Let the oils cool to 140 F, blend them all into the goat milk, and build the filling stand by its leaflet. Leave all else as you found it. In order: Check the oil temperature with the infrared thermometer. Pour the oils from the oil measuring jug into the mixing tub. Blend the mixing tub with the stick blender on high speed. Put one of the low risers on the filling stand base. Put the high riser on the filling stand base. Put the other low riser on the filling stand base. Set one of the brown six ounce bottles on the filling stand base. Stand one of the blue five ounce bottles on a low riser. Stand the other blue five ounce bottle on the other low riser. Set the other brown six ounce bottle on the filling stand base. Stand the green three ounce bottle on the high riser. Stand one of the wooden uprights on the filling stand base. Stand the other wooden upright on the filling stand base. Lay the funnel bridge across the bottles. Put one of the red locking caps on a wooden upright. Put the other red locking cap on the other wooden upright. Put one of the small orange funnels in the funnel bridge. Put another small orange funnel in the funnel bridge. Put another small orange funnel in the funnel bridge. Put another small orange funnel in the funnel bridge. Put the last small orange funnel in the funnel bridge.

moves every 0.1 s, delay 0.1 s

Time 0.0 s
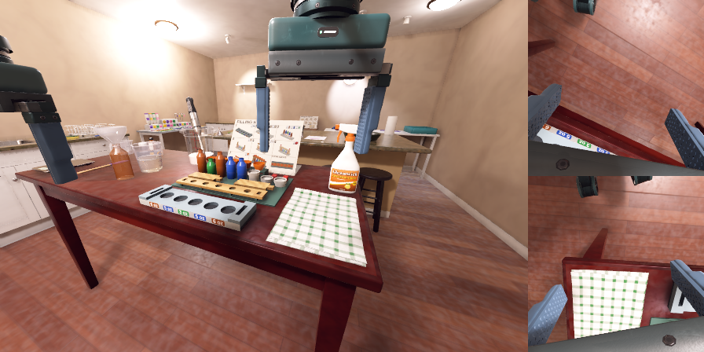C520 R517511307500600500400499508110e574479264 L422521304499600499400499507110e395489239 E505520

hold
E500510
E500536
E500567
E500592
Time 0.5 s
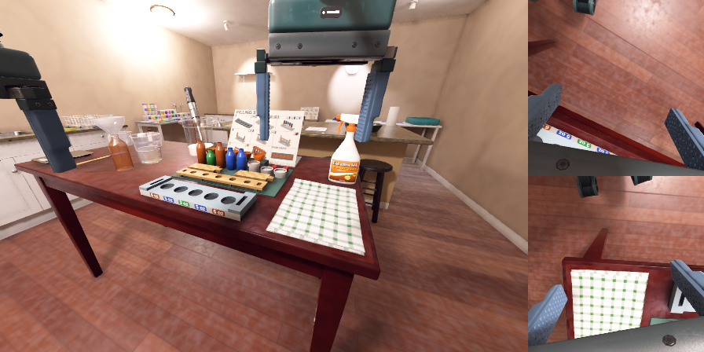C524 R517509308500600500400500508110e574477264 L422519304499600499400499507110e395487239 E505525

E500597
E500581
hold
hold
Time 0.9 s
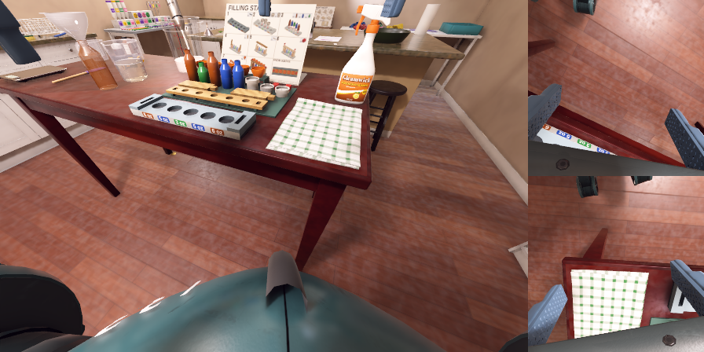C546 R517501311500600500400500508110e574469267 L422512308499600499400499507110e394479242 E505547

hold
hold
hold
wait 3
R500497500e500497500 L500497500e500497500
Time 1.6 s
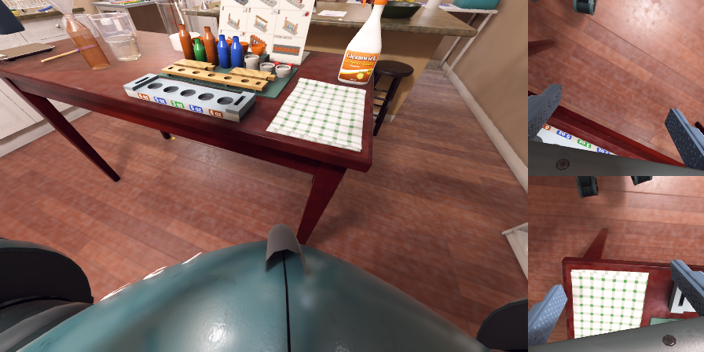C549 R517500312500600500400500508110e574469268 L422511308499600499400499507110e394478243 E505550

R500492500e500492500 L500492500e500492500
R500487500e500487500 L500487500e500487500
R500483500e500482500 L500483500e500483500
R500479500e500480500 L500479500e500479500
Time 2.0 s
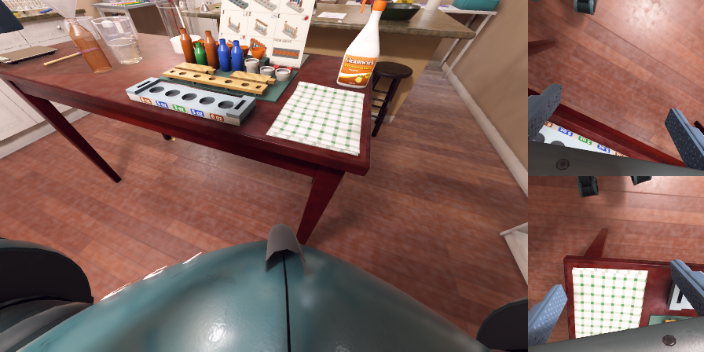C549 R517500312500600500400499508110e574469268 L422510308499600499400499507110e395479243 E505550

R500475500e499479500 L500475500e501478500
R500475500e498479500 L500475500e502478501
R500478500e499479500 L500478500e501479500
R500480500e500480500 L500480500e500480500
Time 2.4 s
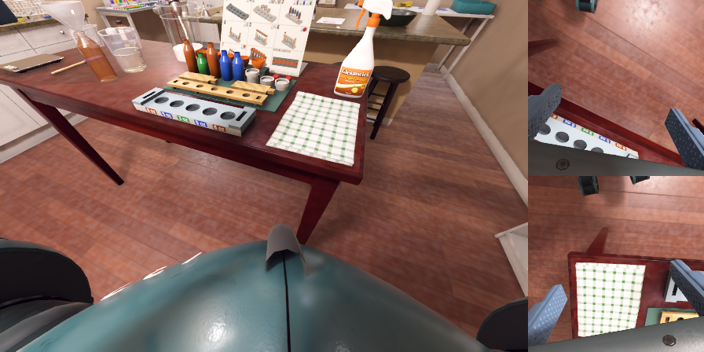C549 R517498312499600500400499508110e573470268 L422509308499600499400499507110e395479243 E505550

R500480500e500480500 L500480500e500480500
R500481500e500480500 L500481500e500480500
R500480500e500480500 L500480500e500480500
R500480500e500480500 L500480500e500480500
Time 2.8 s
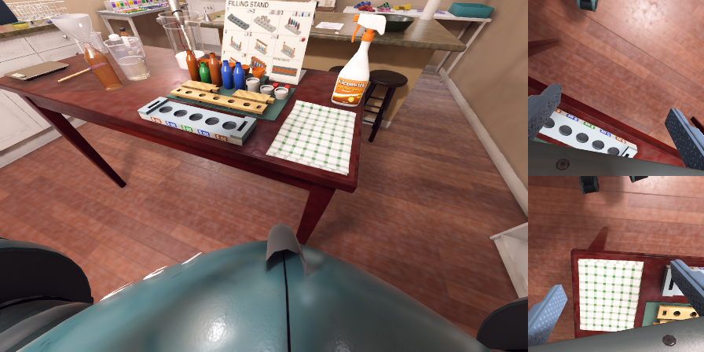C549 R517499312500600500400500508110e573469268 L422509308499600499400499507110e395479243 E505550

R500479500e500480500 L500479500e500480500
R500480500e500480500 L500480500e500480500
R500481500e500480500 L500481500e499480500
R500481500e500480500 L500481500e500480500
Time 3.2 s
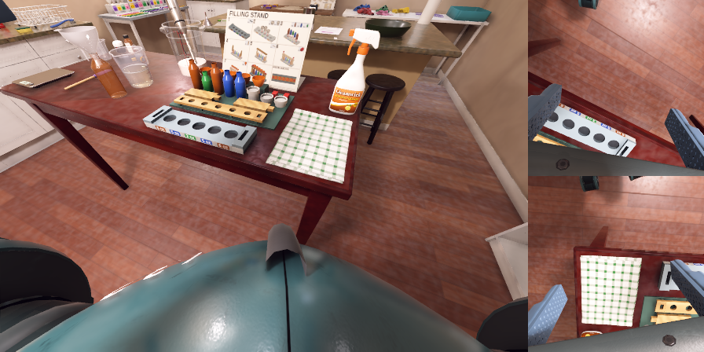C549 R517498312500600500400499508110e573469268 L422509308499600499400499507110e395479243 E505550

R500481500e500480500 L500481500e500480500
R500480500e500480500 L500480500e500480500
R500479500e500480500 L500479500e500480500
R500480500e500480500 L500480500e500480500
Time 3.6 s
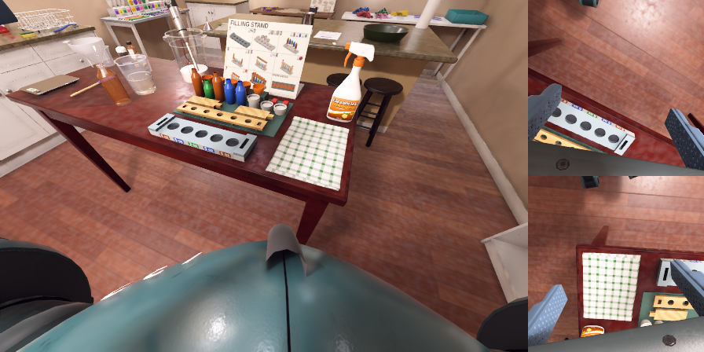C549 R517498312500600500400500508110e573470268 L422509308499600499400499507110e395479243 E505550

R500481500e500480500 L500481500e500480500
R500481500e500480500 L500480500e500480500
R500480500e500480500 L500480500e500480500
R500480500e500480501 L500480500e500480500
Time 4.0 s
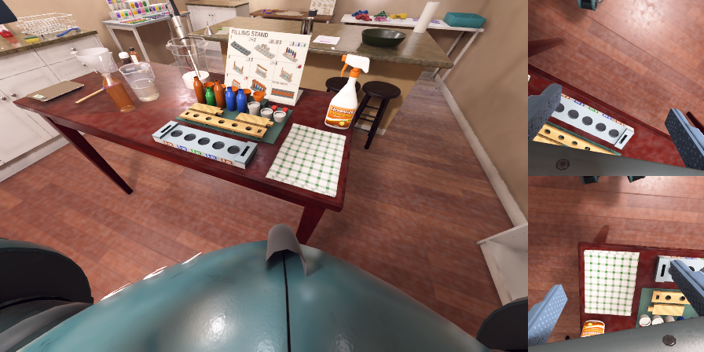C549 R517498312500600500400500508110e573470268 L422509308499600499400499507110e395479243 E505550

R500481500e501480501 L500481500e499480500
R500482500e501479500 L500482500e499480500
R500485500e502479500 L500485500e498481499
R500489500e502485500 L500490500e498486499
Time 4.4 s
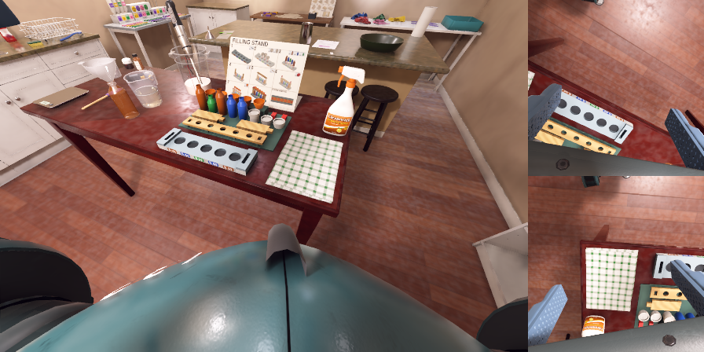C549 R517499312500600500400500508110e573470268 L422510308499600499400499507110e395479243 E505550

R500494500e501493500 L500495500e499493500
L500498500
hold
hold
hold
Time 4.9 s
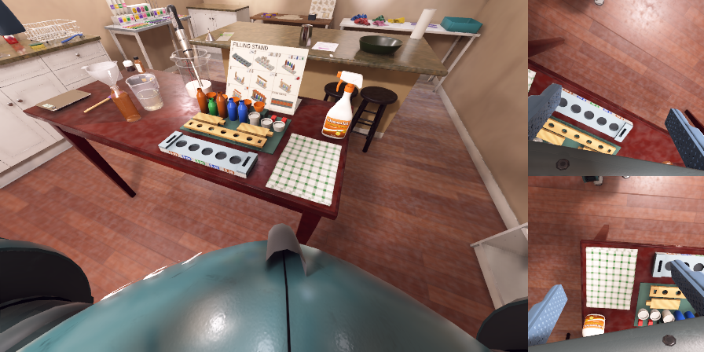C549 R517500312500600500400499508110e574469268 L422511308499600499400499507110e394478243 E505550

hold
B500501500
R500500500 B501502500
B502504499
B503506499
B504507499
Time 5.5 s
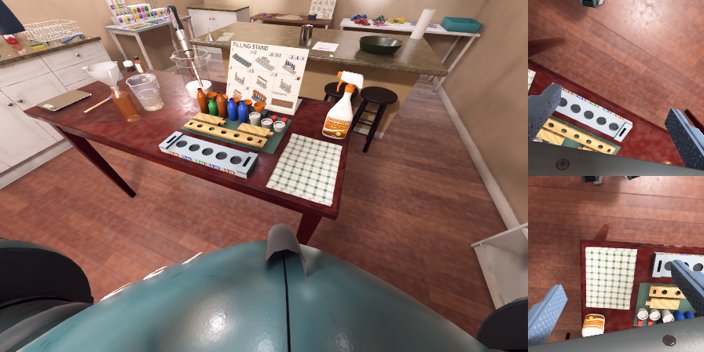C549 R517500312500600500400500508110e574469268 L422511308499600500400499507110e394478243 E505550

B505508498
B505510498
B506512498
B507514498
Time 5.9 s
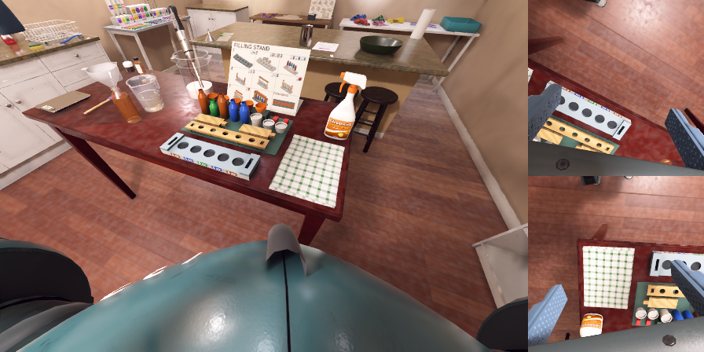C549 R517500312499600500400499508110e574469268 L422511308499600499400499507110e394478243 E505550

B508515497
B508517497
B509518497
B510519497
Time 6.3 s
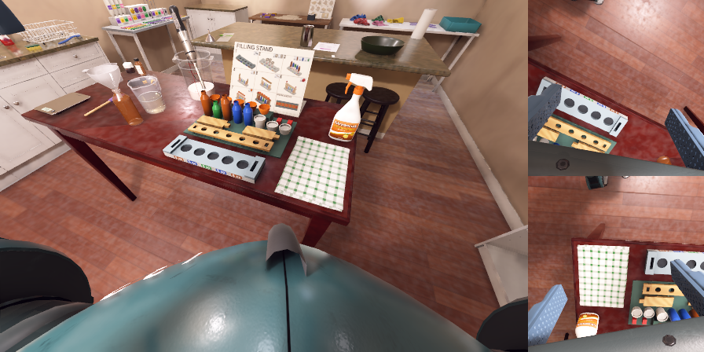C549 R517500312499600500400499508110e574469268 L422511308499600499400499507110e394478243 E505550

B511521496
B511522496
B512523496
B513525495
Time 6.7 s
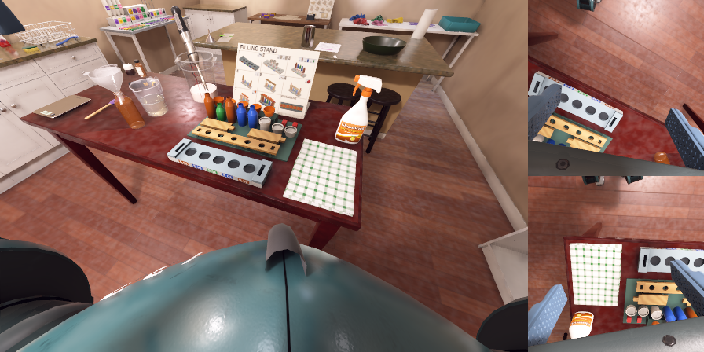C549 R517500312500600500400499508110e574469268 L422511308499600499400499507110e394478243 E505550

B513526495
B514527495
B514528495
B515529495
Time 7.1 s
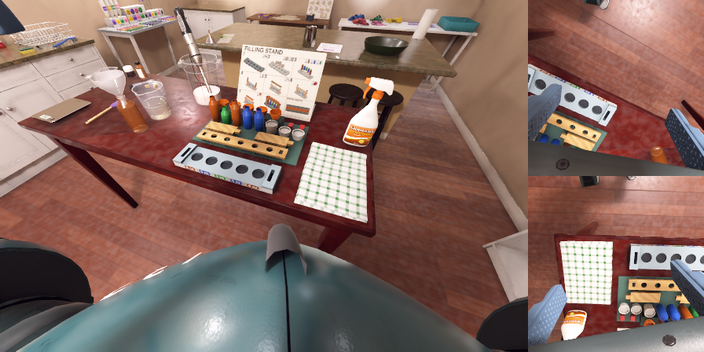C549 R517500312500600500400500508110e574469268 L422511308499600499400499507110e395478243 E505550

B516531495
B516532494
B517533494
B517533494
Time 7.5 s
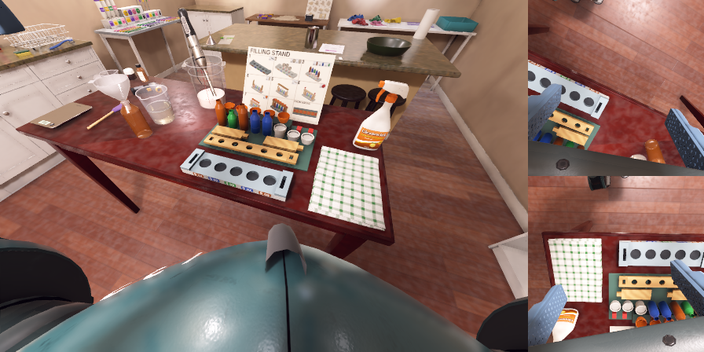C549 R517500312500600500400500508110e572469269 L422511308499600499400499507110e393478244 E505550

B518535494
B518536494
B519536494
B519536493
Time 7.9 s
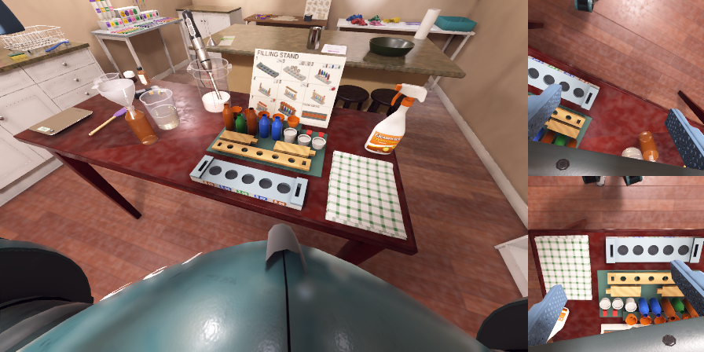C549 R517500312499600500400499508110e574469268 L422511308499600499400499507110e394478243 E505550

B519537493
B519538493
B520539493
B521540493
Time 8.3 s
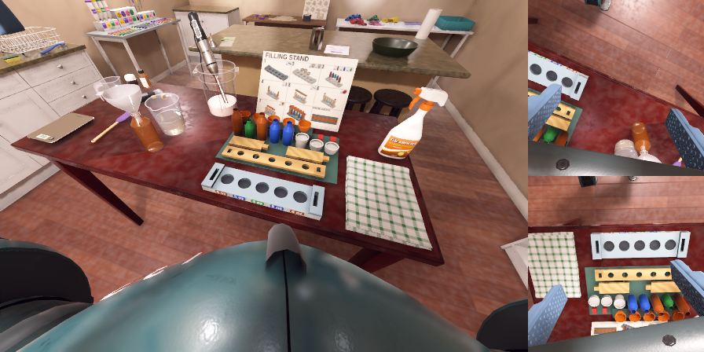C549 R517500312499600500400499508110e574469268 L422511308499600499400499507110e394478243 E505550

B521540493
B520540493
B520540493
B521540493
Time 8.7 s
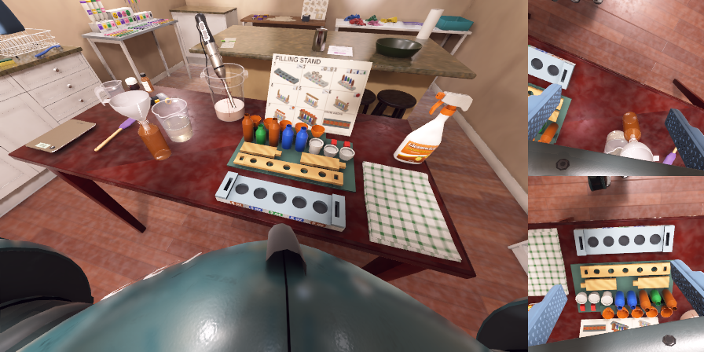C549 R517500312500600500400499508110e574469268 L422511308499600499400499507110e394478243 E505550

B521541492
B521541492
B521541493
B521541493
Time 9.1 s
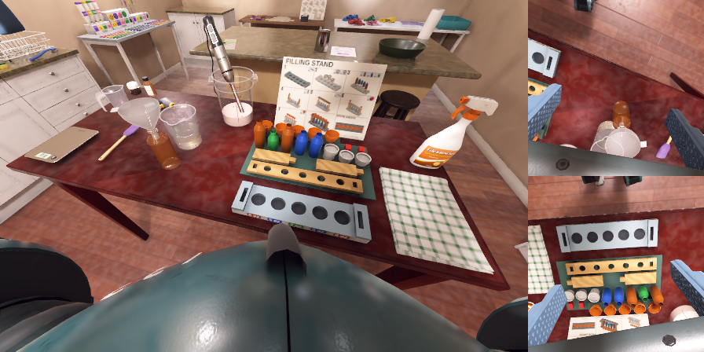C549 R517500312500600500400499508110e574469268 L422511308499600499400499507110e394478243 E505550

B521541493
B521541492
B521540493
B521540493
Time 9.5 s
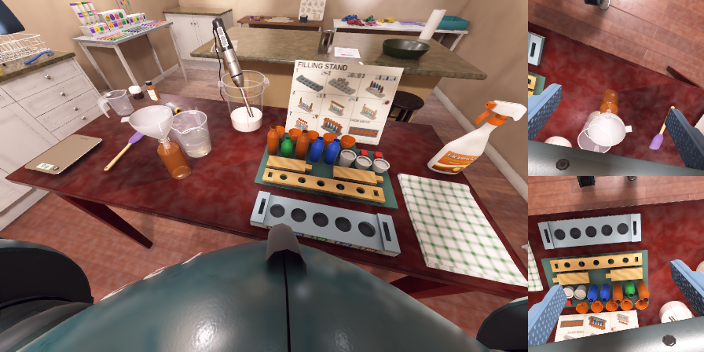C549 R517500312500600500400500508110e574469268 L422511308499600499400499507110e395478243 E505550

B521539493
B520539493
B520539493
B520539493
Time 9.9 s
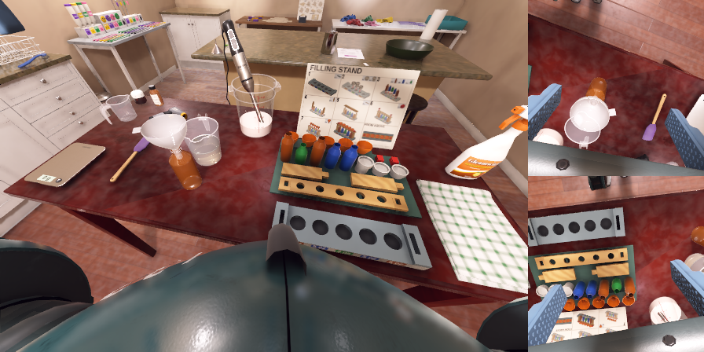C549 R517500312500600500400500508110e574469268 L422511308499600499400499507110e395478243 E505550

B519538493
B519537493
B519537493
B518536494
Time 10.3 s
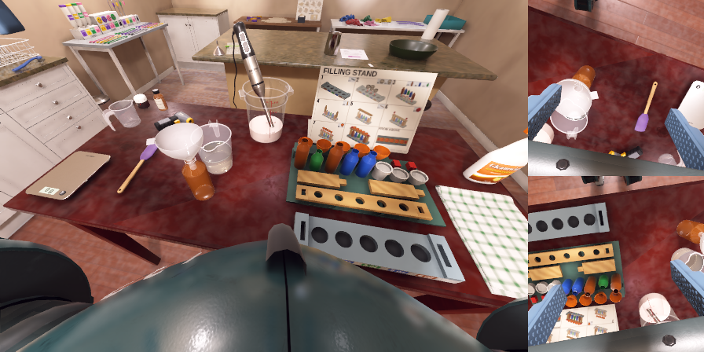C549 R517500312500600500400500508110e574469268 L422511308499600499400499507110e395478243 E505550

B518535494
B518534494
B517533494
B516532494
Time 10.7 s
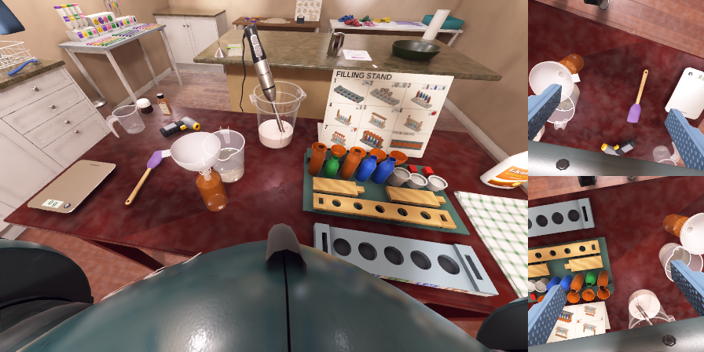C549 R517500312500600500400500508110e572469269 L422511308499600499400499507110e393478244 E505550

B516531494
B516530495
B515529495
B514528495
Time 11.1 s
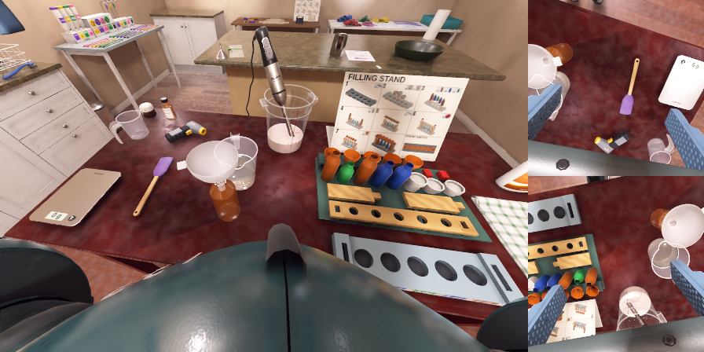C549 R517500312500600500400500508110e574469268 L422511308499600499400499507110e395478243 E505550

B514527495
B513526495
B512524496
B511523496
